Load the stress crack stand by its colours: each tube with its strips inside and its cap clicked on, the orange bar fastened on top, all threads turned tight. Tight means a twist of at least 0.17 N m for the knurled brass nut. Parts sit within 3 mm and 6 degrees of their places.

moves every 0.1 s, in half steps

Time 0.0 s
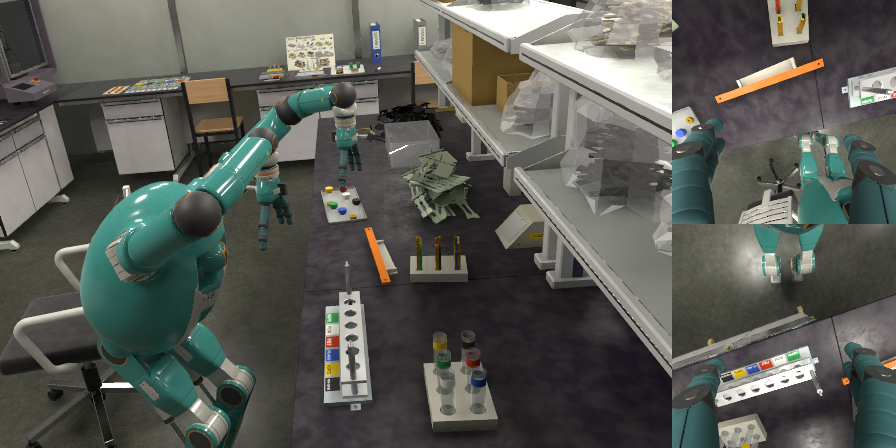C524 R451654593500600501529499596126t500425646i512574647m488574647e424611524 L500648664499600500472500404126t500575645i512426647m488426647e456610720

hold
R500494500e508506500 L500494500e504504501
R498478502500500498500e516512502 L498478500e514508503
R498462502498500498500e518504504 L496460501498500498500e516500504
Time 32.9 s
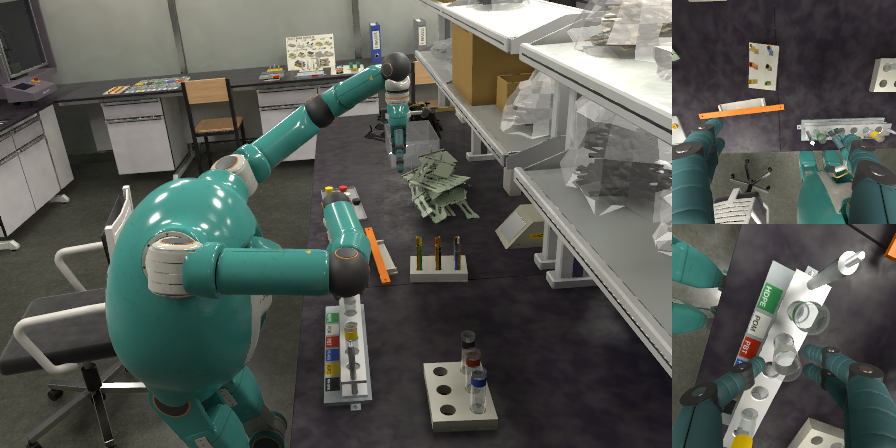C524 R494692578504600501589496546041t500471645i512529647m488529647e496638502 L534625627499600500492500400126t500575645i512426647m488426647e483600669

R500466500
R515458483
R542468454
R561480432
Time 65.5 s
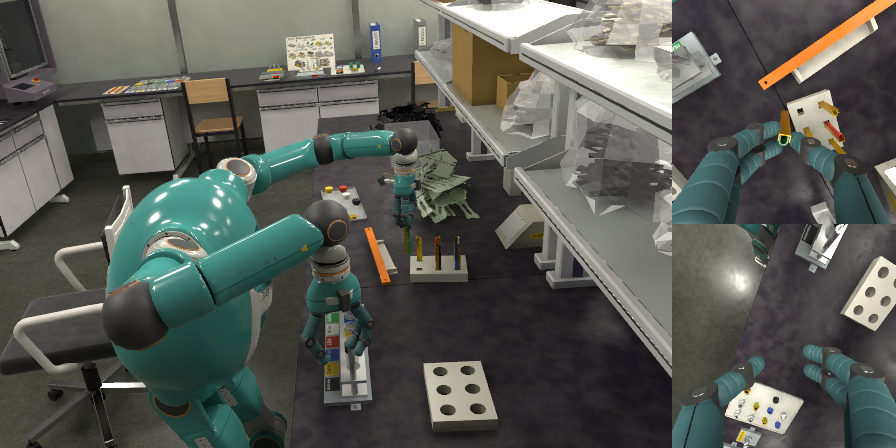C524 R492649458501600501589499546042t500470646i512529646m488529647e425606427 L537674632500600502556499583007t500514645i512489647m488491646e482631679

L461476463500562500500e498482502
L463482463500562502500
R500500500 L466482465500560502500e500482500
L466488465500560502500e500476500
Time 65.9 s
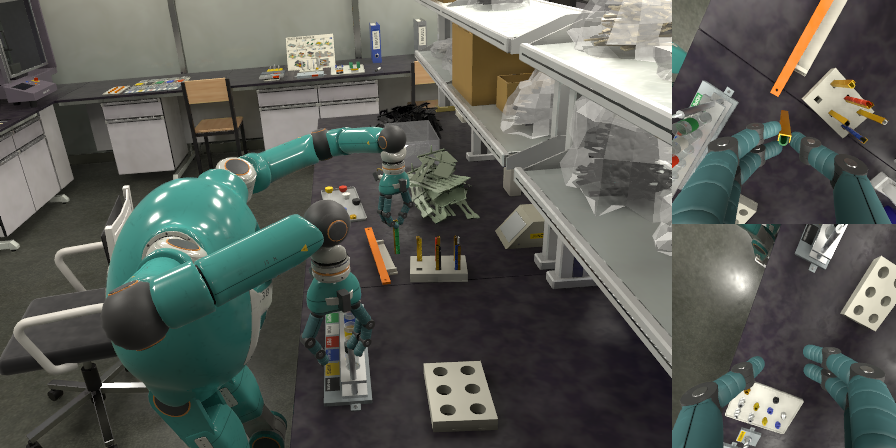C524 R492649458501600501589499546042t500470646i512529646m488529647e425606427 L529670624500600502587500549007t500514645i512489647m488491646e482627679

L468488468500560500500
L468488470498560500500
L468492470498560502500
L470494470500560502500
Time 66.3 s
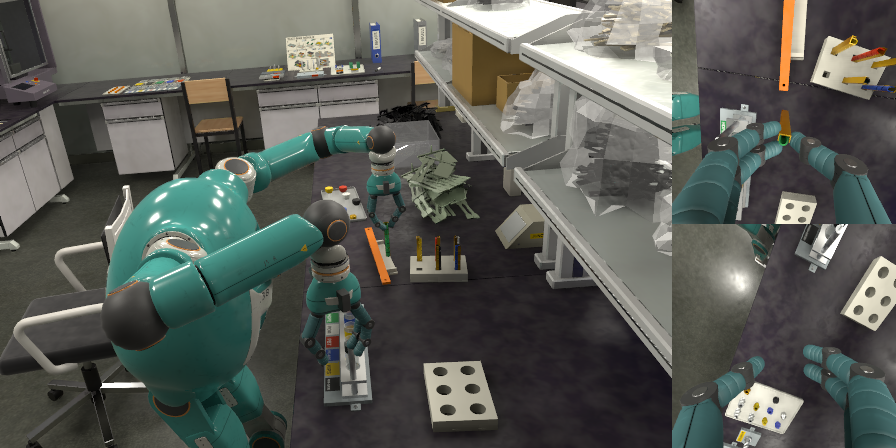C524 R492649458501600501589499546042t500470646i512529646m488529647e425606427 L521668617500600501600500504007t500514645i512489647m488491646e482625678

L470492470500560500500e505488493
L470492470500560500500e503476494
L470492470500560500500
L468494470500560502500
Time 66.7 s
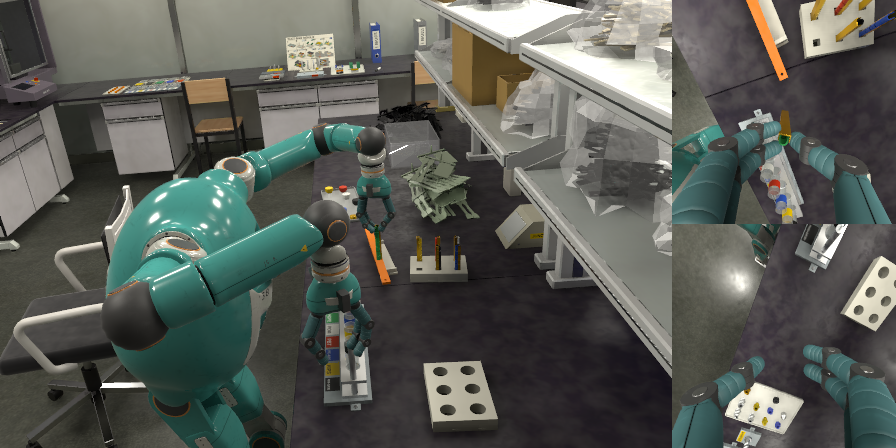C524 R492649458501600501589499546042t500470646i512529646m488529647e425606427 L514666611500600501591500459007t500514645i512489647m488491646e484622676

L468492468500560502500
L468492466498562500500
L466492465498560500500e510488485
L462492465500560500500e510476483
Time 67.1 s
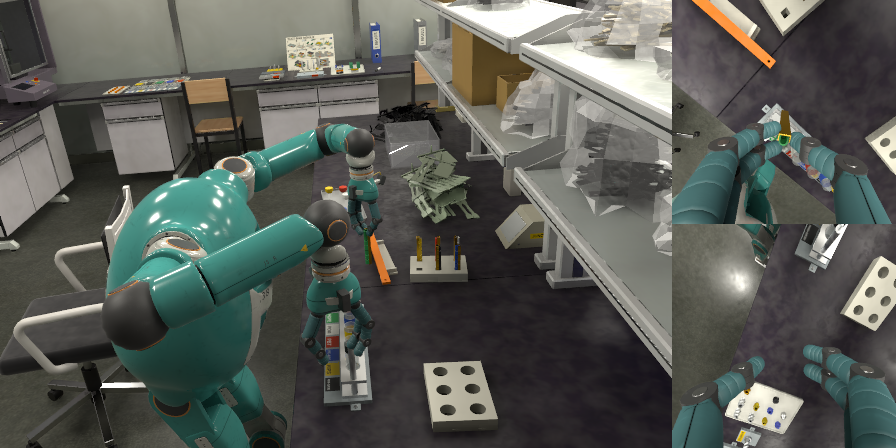C524 R492649458501600501589499546042t500470646i512529646m488529647e425606427 L507664603500600500563500422007t500514645i512489647m488491646e487622673

L461492463500560500500e515484478
L461496463500560502500
L459496460500560502500
L459498460500558500500
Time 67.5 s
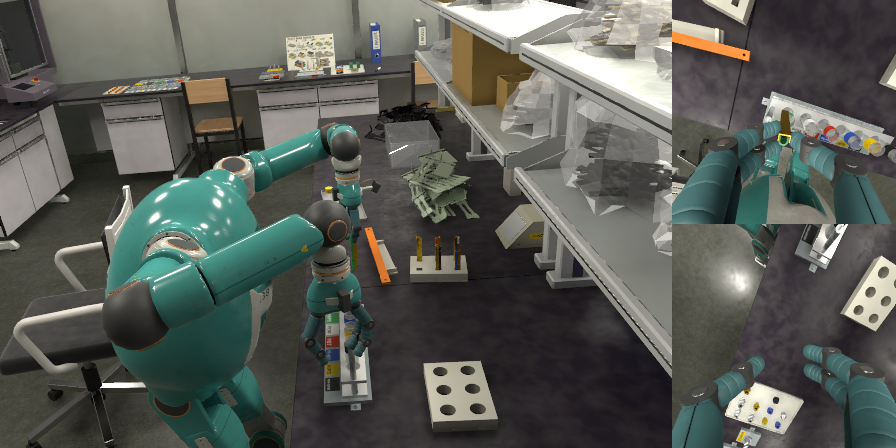C524 R492649458501600501589499546042t500470646i512529646m488529647e425606427 L498663594499600500521501402007t500514645i512489647m488491646e491620667

L468504468500546500500
L479510477500534500500
L489508489500518500500
hold
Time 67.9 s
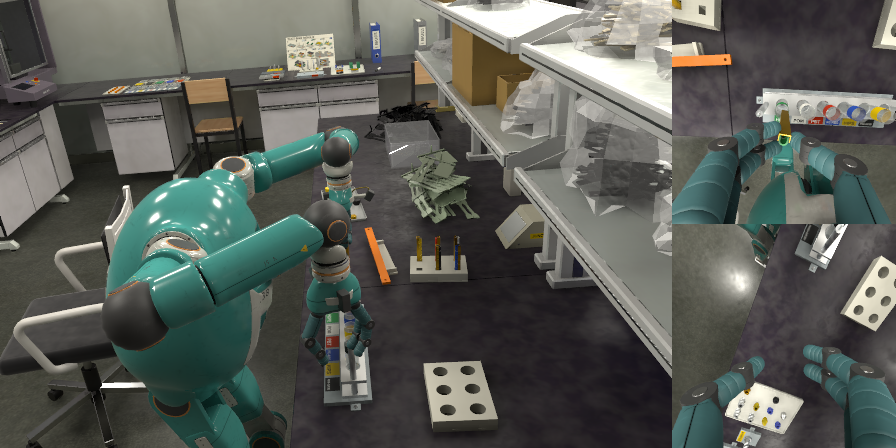C524 R492649458501600501589499546042t500470646i512529646m488529647e425606427 L494665590500600501500501400007t500514645i512489647m488491646e494622663

hold
L498502502500492500500
L497506504500484500500
L497506506500480498500
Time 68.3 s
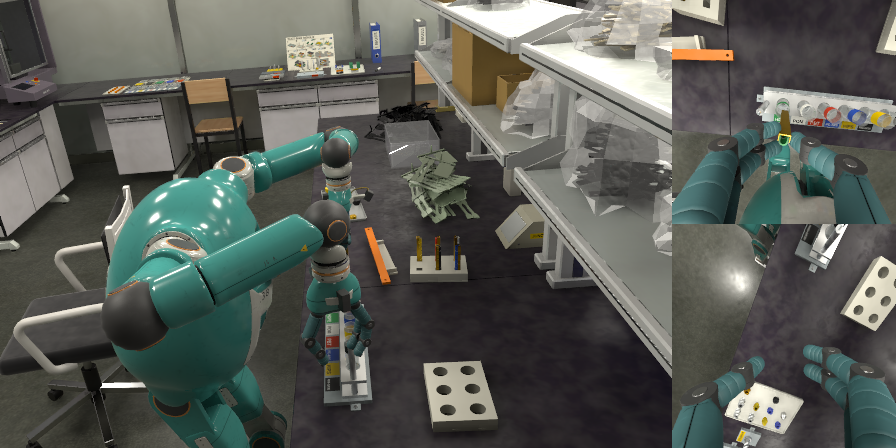C524 R492649458501600501589499546042t500470646i512529646m488529647e425606427 L494665591500600501508501400007t500514645i512489647m488491646e494622663

L497506506500480498500
L497508504500488498500
L500510502
L500512500
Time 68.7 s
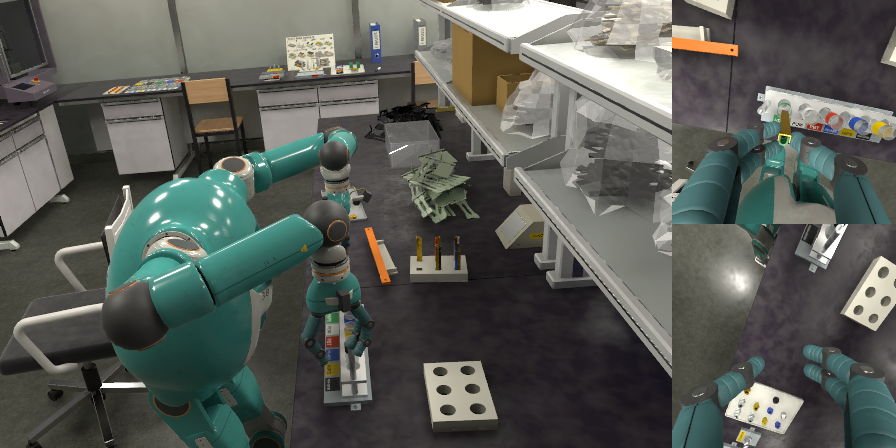C524 R492649458501600501589499546042t500470646i512529646m488529647e425606427 L493667592501600501515501401007t500514645i512489647m488491646e493622664

L500514500
L500510500
hold
hold
